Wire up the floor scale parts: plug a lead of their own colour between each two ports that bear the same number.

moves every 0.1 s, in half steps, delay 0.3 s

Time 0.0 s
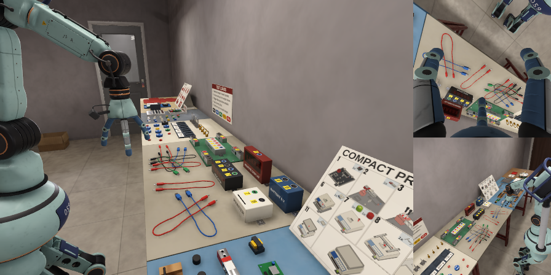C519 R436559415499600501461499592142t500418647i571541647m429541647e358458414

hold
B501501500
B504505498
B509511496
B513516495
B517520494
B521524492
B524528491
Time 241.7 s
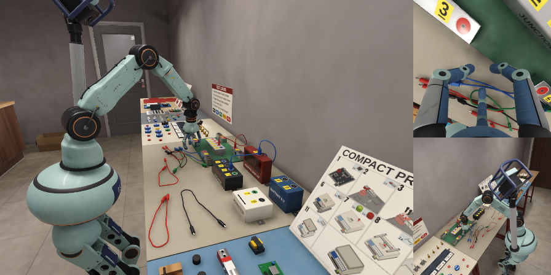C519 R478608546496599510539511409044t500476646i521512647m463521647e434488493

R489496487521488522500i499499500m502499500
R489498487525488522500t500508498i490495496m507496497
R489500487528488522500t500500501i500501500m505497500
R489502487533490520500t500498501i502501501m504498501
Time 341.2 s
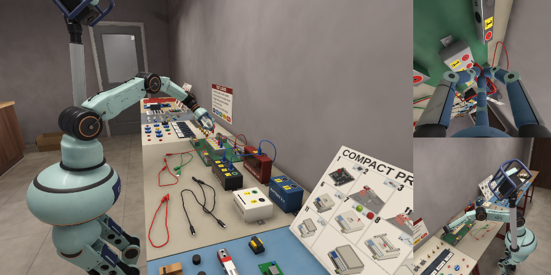C519 R509594572562570466562429466006t500488647i509505645m491504645e429519523

hold
R494514498496502498500
R490526495494502496500
R494524496
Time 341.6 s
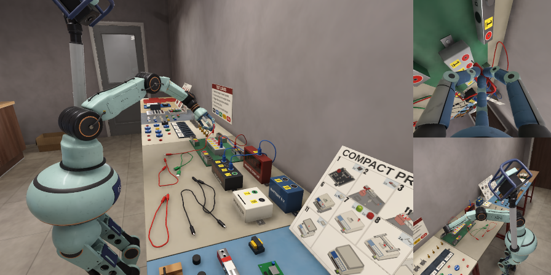C519 R509594572562570466562429466006t500488647i509505645m491504645e429519523

R498514494
R502508494
R502508496
R502508496
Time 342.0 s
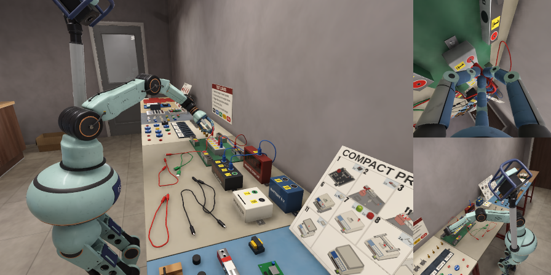C519 R508598570563568463560427468006t500488647i509505645m491504645e429521524

R502508496
hold
R500504498
R500504500
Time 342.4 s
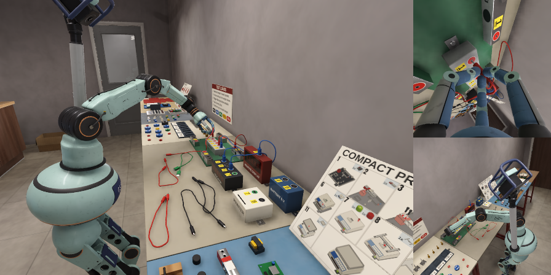C519 R509600570563568463560427468006t500488647i509505645m491504645e430522524

R500504502
hold
hold
hold
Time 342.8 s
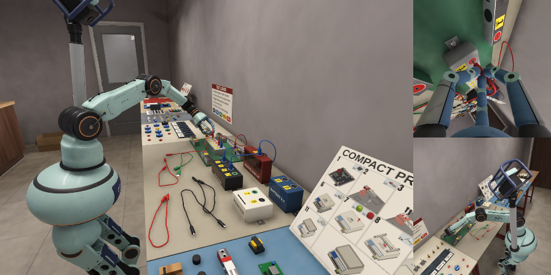C519 R509600570563568463560427468006t500488647i509505645m491505645e430522524

R500506500504500506500t500499500i494498498m506499498
R500510500507500515500i493498497m507498497
R502510500509500517500i492497497
R504512500509500517500m507497497
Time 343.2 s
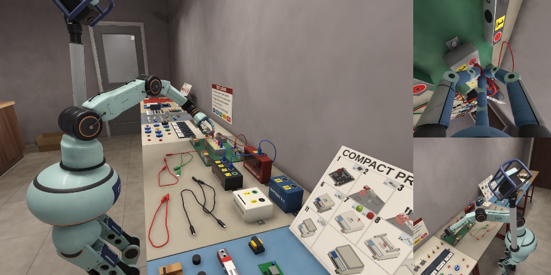C519 R509601570562570464561428467006t500488647i509506645m491505645e430522524

R500516502507500511500
R500520502
R500524500
R500526500
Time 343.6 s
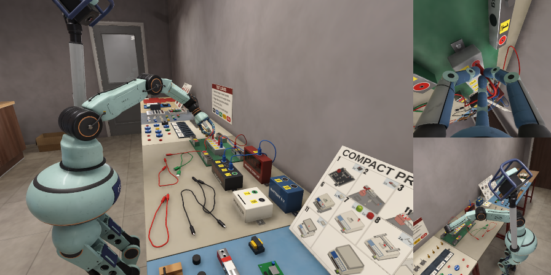C519 R509602570555578468568437463007t500487647i508507646m491507646e432521522

R500528500
R502532500
hold
hold
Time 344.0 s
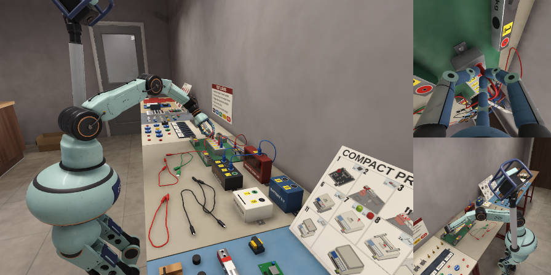C519 R508604570555577469568437463010t500487647i508510646m491509646e432522522

hold
R506518496
R506508496
R508500497
R506494496
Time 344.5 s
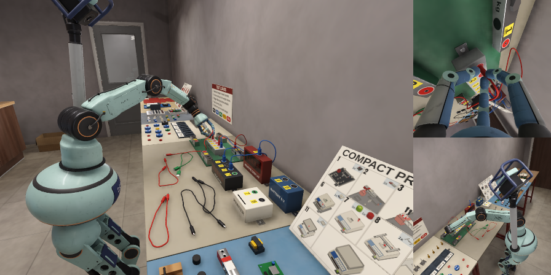C519 R508604571555577469567436463012t500487647i508512646m491511646e432522522

R504492498i493496497m507497497
R502494498i493499497
R500494500m507501498
R500496500
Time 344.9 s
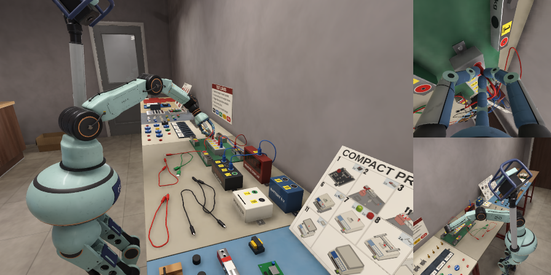C519 R509603570554578469568437463006t500487647i508505646m491505646e432521522

Rm507501498
Ri493500498
Rt500495500i508505501m493505501
R500498500t500489500i516509501m486510501
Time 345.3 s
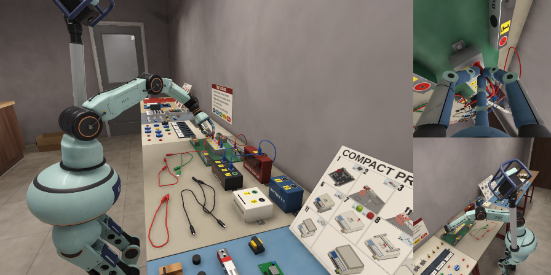C519 R509602570554578469569438463005t500487647i508504646m491504646e432520521

Ri518510500m484511500
R500500500i509505500m491506500
Ri501501500m498501500
Rm502499500
hold
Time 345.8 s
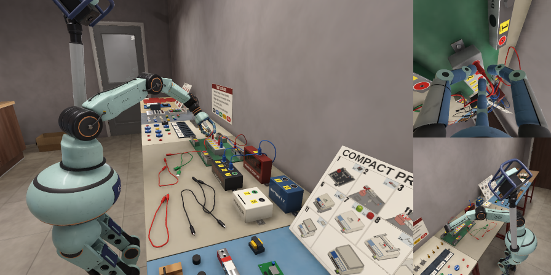C519 R509602570554578469569437463033t500477647i522513646m478513646e432520521

R498498500m501499500
R498496502
R496490504
R492484503
R482470501498498502500
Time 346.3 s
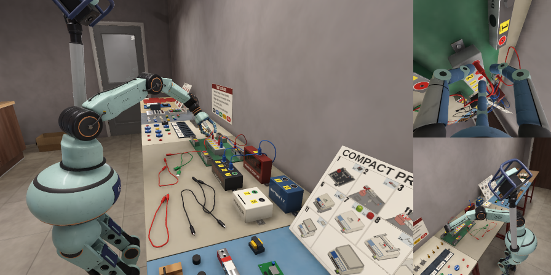C519 R509601570554578469569437463033t500476647i521512646m479512646e432520521

R470458496497494508500
R453454481492490524500
R442460466487486537500
R445474458487484545500
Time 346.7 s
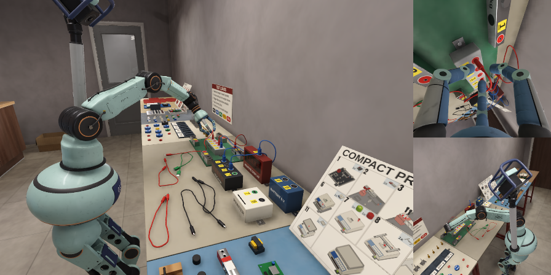C519 R506596570553579469570438464032t500476647i521512646m479512646e430514520

R451486458490484549500
R457494459492482552500
R459498457496482552500
R461504459500482550500
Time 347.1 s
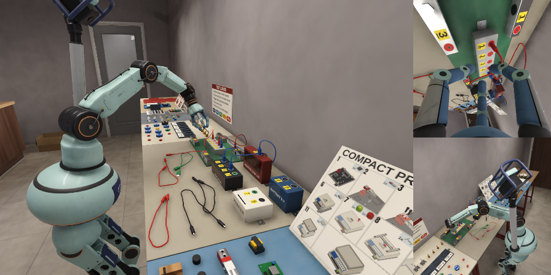C519 R493589563534588467588458477032t500476647i521512646m479512646e429503514

R463506461502482550500
R465512459504484550500
R465514459508484551500
R463516459512484551500
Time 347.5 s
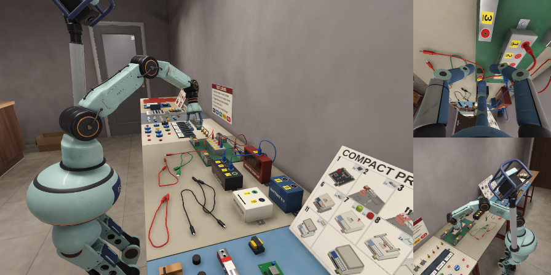C519 R484589554504595469599493492032t500476647i521512646m479512646e433500508

R463518459515486549500
R465524459515490547500
R463532457517492549500
R457544455517494549500
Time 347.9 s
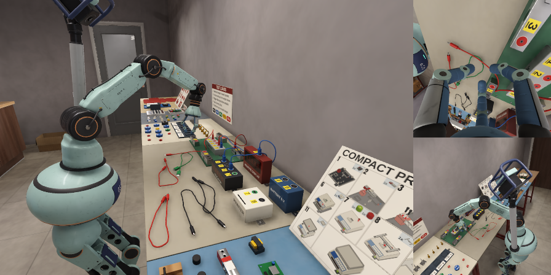C519 R474592546472593475595530505032t500476647i521512646m479512646e438500503

R457554457515496547500
R466552470506498532500
R479544484499500516500
R488524493498500506500
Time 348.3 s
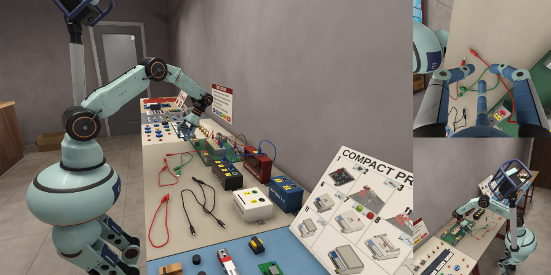C519 R465599537442580483578561517032t500476647i521512646m479512646e446506499

hold
R500502500
hold
R500500500
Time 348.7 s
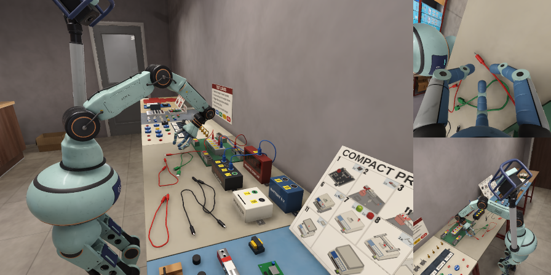C519 R460607534433572483570569517032t500476647i521512646m479512646e448510499

hold
hold
hold
R488508495500504500500t500505500i496498500m504498500
R477516490500508500500
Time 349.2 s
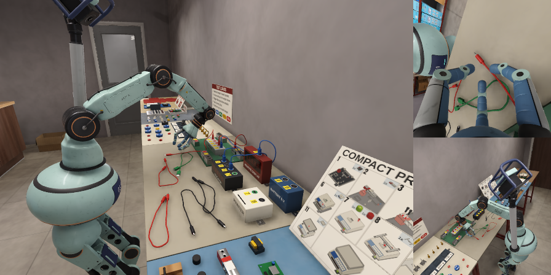C519 R460607533433572483570569517032t500476647i521512646m479512646e448510499

R473520490500510500500t500505500i496498500m504498500
R473520490500508500500t500501500i500499500m501500500
R473520488500508500500t500506498i493495497m507496497
R475520490500508500500t500501500i498498500m502498500
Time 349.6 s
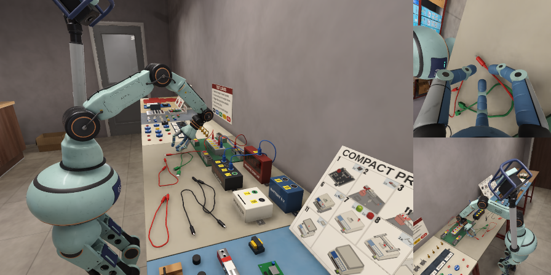C519 R456610532432572486571569514024t500481647i518511646m482510646e448508498

R484522495500506500500t500507497i491495496m508495496
R492526497t500499500i502501501m498501501
R498522500t500498501i502501502m498501502
R500514500
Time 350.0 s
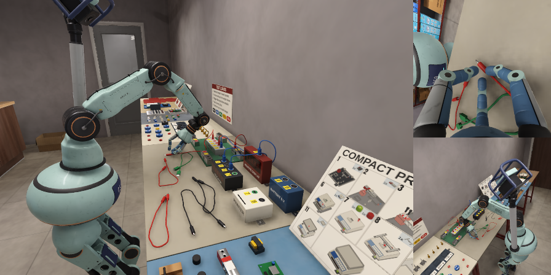C519 R451614530431572490571569510014t500484646i513507645m487508645e448507498

Ri502502502
Rm498503502
Ri503505502m497504502
Rm497505502
